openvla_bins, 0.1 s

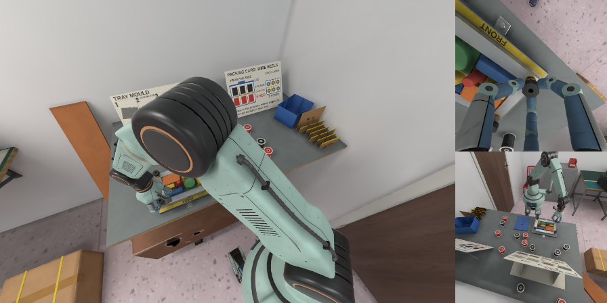R -284 207 639, 0 62 79, -84 43 -34, 24, tips 0 -21 146, 17 10 145, -16 10 145. Base. Head -25 52. Camera 1521, 0 -62 -79

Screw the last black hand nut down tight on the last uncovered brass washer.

128 128 128 128 155 160 17 128 128 128 128 128 128 128 128 128 128 128 128 128 128
